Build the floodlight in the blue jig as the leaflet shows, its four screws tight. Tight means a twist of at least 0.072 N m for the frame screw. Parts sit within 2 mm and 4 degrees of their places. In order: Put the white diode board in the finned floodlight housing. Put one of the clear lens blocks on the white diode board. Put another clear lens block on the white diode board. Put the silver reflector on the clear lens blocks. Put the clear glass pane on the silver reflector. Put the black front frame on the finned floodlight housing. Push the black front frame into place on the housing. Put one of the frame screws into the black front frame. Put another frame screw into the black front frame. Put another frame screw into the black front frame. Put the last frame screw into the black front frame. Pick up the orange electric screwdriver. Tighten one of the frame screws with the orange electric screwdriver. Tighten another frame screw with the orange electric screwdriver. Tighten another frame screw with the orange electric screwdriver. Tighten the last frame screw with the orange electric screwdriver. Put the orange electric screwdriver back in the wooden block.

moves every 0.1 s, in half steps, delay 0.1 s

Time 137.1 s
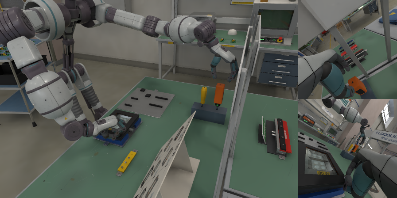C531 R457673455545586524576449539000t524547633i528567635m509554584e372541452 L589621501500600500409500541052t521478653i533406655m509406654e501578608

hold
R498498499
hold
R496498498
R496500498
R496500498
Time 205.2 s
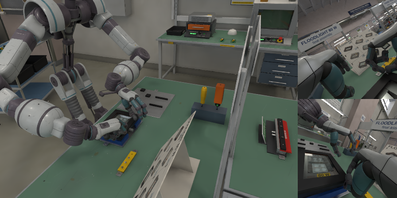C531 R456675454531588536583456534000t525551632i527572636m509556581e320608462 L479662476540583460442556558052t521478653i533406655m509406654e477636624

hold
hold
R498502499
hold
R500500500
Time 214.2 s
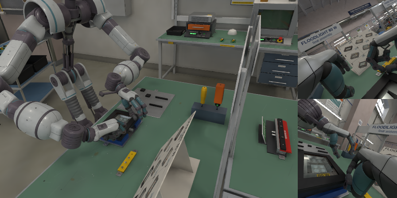C531 R456675454538584538581450531000t525551632i527572636m509556581e319611464 L479662476540583460442556558052t521478653i533406655m509406654e477636624

R502500501498500499500
R502498501495500496500
R499498502492500494500
R499498502487500494500
R499498502487500494500
R499500502487500494500
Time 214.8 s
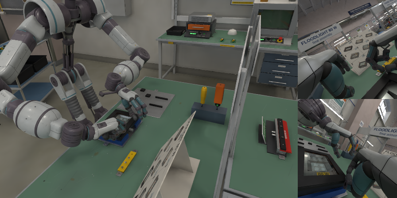C531 R457674454541585532579449535000t525551632i527572636m509556581e317611464 L479662476540583460442556558052t521478653i533406655m509406654e477636624

R499502502490500493500
R501500503494500495500
hold
R500500500
hold
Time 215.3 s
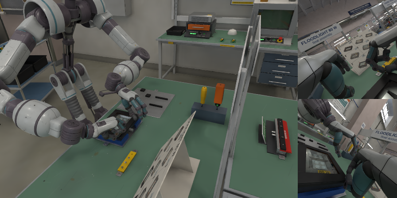C531 R457675454544586527577448538000t525551632i527572636m509556581e315611465 L479662476540583460442556558052t521478653i533406655m509406654e477636624

hold
hold
hold
R501500498
hold
hold
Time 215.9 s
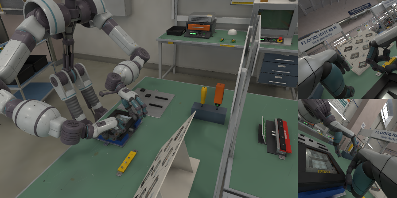C531 R457675454544586527577448538000t525551632i527572636m509556581e315611465 L479662476540583460442556558052t521478653i533406655m509406654e477636624

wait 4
R500502500
hold
hold
hold
R500502500
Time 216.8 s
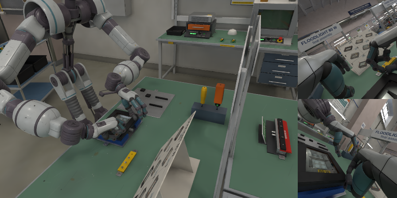C531 R457675454544586527577448538000t525551632i527572636m509556581e315611465 L479662476540583460442556558052t521478653i533406655m509406654e477636624

hold
hold
hold
R500502500
hold
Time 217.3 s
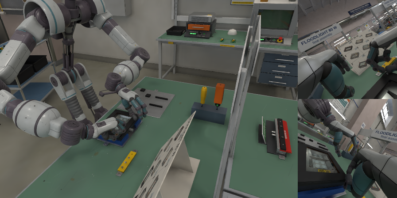C531 R457675454544586527577448538000t525551632i527572636m509556581e315611465 L479662476540583460442556558052t521478653i533406655m509406654e477636624

R500502500
R500500500
hold
hold
hold
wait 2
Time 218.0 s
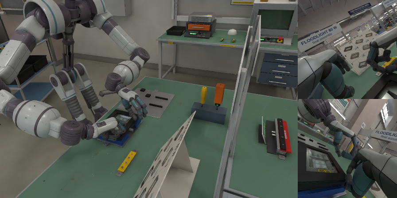C531 R457675454544586527577448538000t525551632i527572636m509556581e315611465 L479662476540583460442556558052t521478653i533406655m509406654e477636624

hold
R502500501497500503500
R502500501494500508500
R502500501495500511500
R502500501496500509500
R502500501496500509500
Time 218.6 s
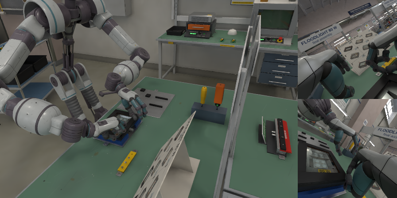C531 R457675454540589524579454540000t525550632i527571635m509556581e315609463 L479662476540583460442556558052t521478653i533406655m509406654e477636624

R502502501497500507500
R500500500502500496500
hold
hold
hold
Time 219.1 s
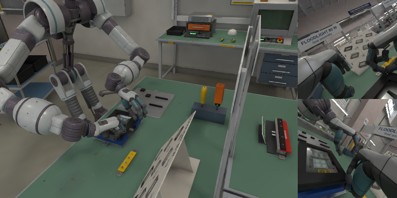C531 R457675454539589524580455540000t524550632i527571635m509556581e316608463 L479662476540583460442556558052t521478653i533406655m509406654e477636624

hold
hold
R500500500499500502500
R500500500498500505500
R500500500494500508500
R502500501493500510500
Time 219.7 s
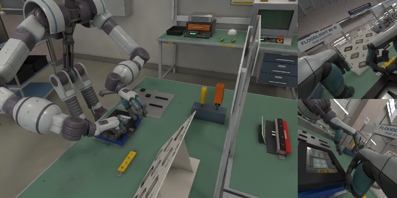C531 R456675454537590522581457541000t524550632i527571635m509556581e316607463 L479662476540583460442556558052t521478653i533406655m509406654e477636624

R502500501495500511500
R500500500500500500500
R500500500501500498500
hold
R500500500
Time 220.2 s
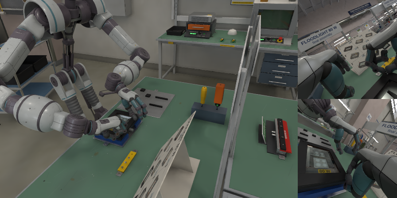C531 R456675454533592520582461541000t525550633i527571635m509556581e317605461 L479662476540583460442556558052t521478653i533406655m509406654e477636624

hold
hold
R502500501497500507500
R502500501494500513500
R502500501492500512500
R502500501492500512500
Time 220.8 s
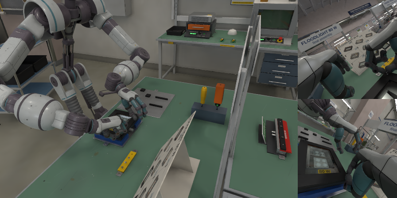C531 R456675454529594518584466542000t525550633i527571635m509556581e318603460 L479662476540583460442556558052t521478653i533406655m509406654e477636624

hold
R500500500
hold
hold
hold
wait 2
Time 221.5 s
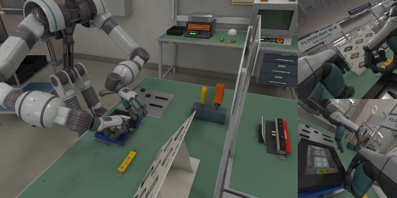C531 R456675454524596515586472543000t525550633i527571635m509556581e319601459 L479662476540583460442556558052t521478653i533406655m509406654e477636624

R500502500
hold
R500500500
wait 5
Rt500503498i500498500
Rt500502499i500499500
Rt500499500i500501500
hold
Rt500499500
Rt500499500i500501500
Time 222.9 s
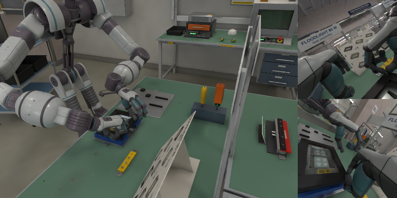C531 R456675454524596515586472543000t524549633i527572635m509556581e319601459 L479662476540583460442556558052t521478653i533406655m509406654e477636624

Rt500498500i500502500
Rt500494500i499505500m500500502
Rt500493500m500499506
Ri499502500m500499509
Rt500497500m500499508
R500498500m500500505
R500494500m500500503
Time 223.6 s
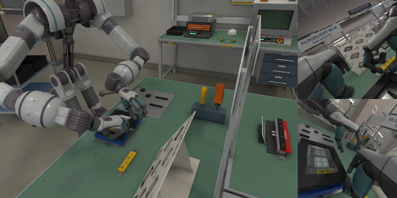C531 R456675454524596515586472543004t524541633i526576635m509554589e319601459 L479662476540583460442556558052t521478653i533406655m509406654e477636624

R501490498
R502486496
R504484491
R508484486m500500501
R508490488
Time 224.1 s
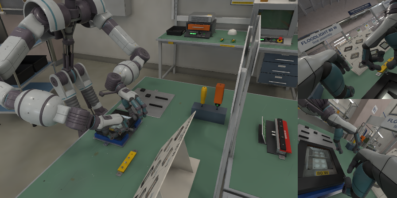C531 R457672453524596515586472543005t524540633i526576635m509554592e319600459 L479662476540583460442556558052t521478653i533406655m509406654e477636624

R503496493
R501498498
hold
hold
R501492498 L492500503
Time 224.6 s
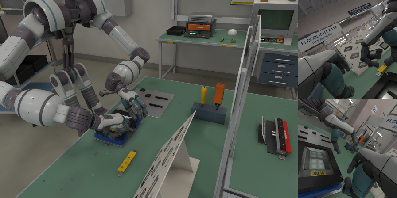C531 R458671451524596515586472543005t524540633i526576635m509554593e320600458 L479662476540583460442556558052t521478653i533406655m509406654e477636624

R502478496501502503500 L480500511
R506472487500508504500 L461500520
R510478478499516508500 L442500527e487516510
R516486470500522511500 L428500534e483520508
R520490461499528513500 L420500537e478524510
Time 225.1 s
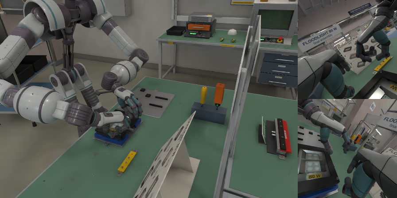C531 R459667448522597514589475538005t524540633i526576635m509554593e320597457 L471662480540583460442556558052t521478653i533406655m509406654e475638626

R521498457498530514500 L420502537e474526508
R524498456495532515500 L425500535e475522506
R523500458495532515500 L437502529e479520504
R524502456494532513500 L456500520e484514502
R522508455492532512500 L475502511e489508500
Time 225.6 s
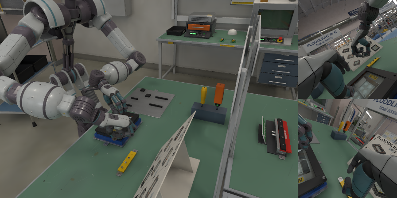C531 R464665437512599508598488513005t524540633i526576635m509554593e326593455 L451661489540582460442557558052t521478653i533406655m509406654e469644628

R522516460492530512500 L490500502e496502498
R519532467493524510500
R514550473495518506500
R507556484496512505500
R502552495
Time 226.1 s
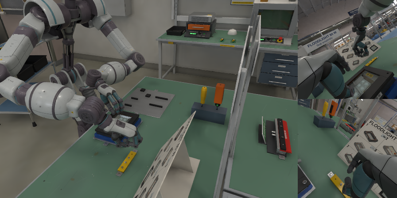C531 R469672427503600501599497489005t524540633i526576635m509554593e334595455 L448662490540583460442556558052t521478653i533406655m509406654e468645628

R502534501
hold
hold
hold
hold
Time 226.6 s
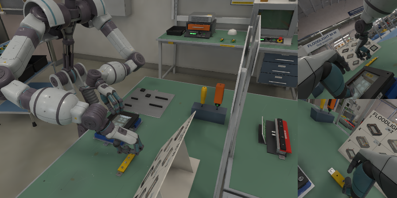C531 R470679426502600500599498487005t524540633i526576635m509554593e336598456 L448662490540583460442556558052t521478653i533406655m509406654e468645628

R498504499
R498506499
R498508499
R498510499
R498510499
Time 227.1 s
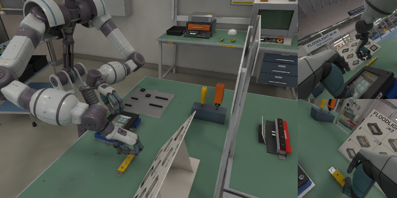C531 R469680426502600500599498487005t524540633i526576635m509554593e336599456 L448662490540583460442556559052t521478653i533406655m509406654e468645628

R498510499
R498510499499500502500
R498510499
R498508499
R499508497
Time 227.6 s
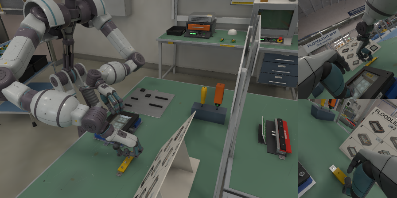C531 R469683426501600500599499487005t524540633i526576635m509554593e337600456 L448662490540583460442556558052t521478653i533406655m509406654e468645628

R499510497
R500510500
R500510500
R500510500
R500510500
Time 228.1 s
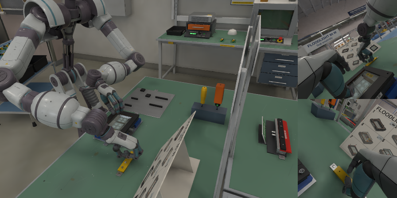C531 R468686425501600500599499487005t524540633i526576635m509554593e337601457 L448662490540583460442556559052t521478653i533406655m509406654e468645628

R500510500e505498498
R500508500
R500504500
R500502500
R500500500
Ri500499501
hold
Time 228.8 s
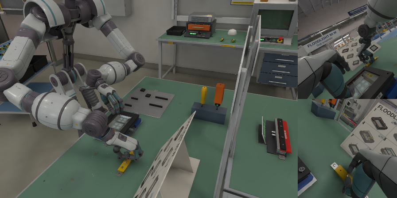C531 R469687425502600500599498487004t524540633i526576635m509554593e338601457 L448662490540583460442556558052t521478653i533406655m509406654e468645628

hold
hold
hold
hold
hold
hold
hold
R500504500
Ri500501500
R500500500
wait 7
R500502500
hold
R498504499
hold
R500500500
hold
Ri500499500
hold
hold
hold
R500494500
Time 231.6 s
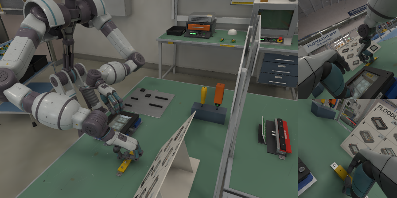C531 R469687425501600500599499487004t524540633i527575635m509554593e338601457 L448662490540583460442556558052t521478653i533406655m509406654e468645628

R498486499i499500501
R499482497501500494500
R499482497499500487500i500501500
R495488496496500479500i500500499
R494490493495500472500
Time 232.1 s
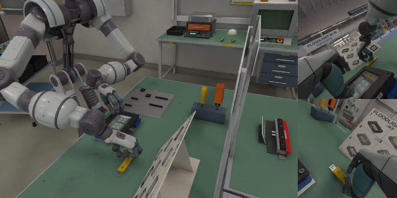C531 R469684425508600499599492487005t524540633i526576636m509554593e335600456 L448662490540583460442556559052t521478653i533406655m509406654e468645628

R493492492497500468500
R493492492497500468500
R495494491496500474500
R498498495497500481500
R499500497
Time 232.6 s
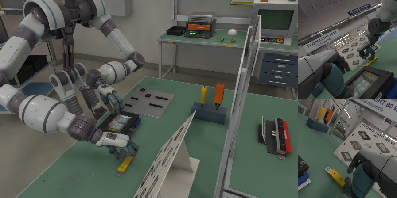C531 R468681423533594496594467488004t524540633i526576635m509554593e325601458 L448662490540583460442556559052t521478653i533406655m509406654e468645628

hold
hold
hold
R501510512500502500500
R502520521
R500522520
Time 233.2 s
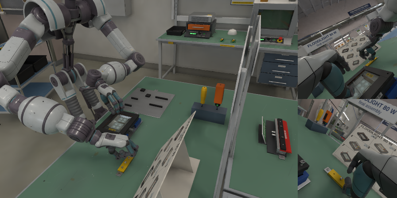C531 R468682423535594495593465487004t524540633i526576635m509554593e324602459 L448662490540583460442556558052t521478653i533406655m509406654e468645628

R500516511
R501512503
R500510500
R503506499
hold
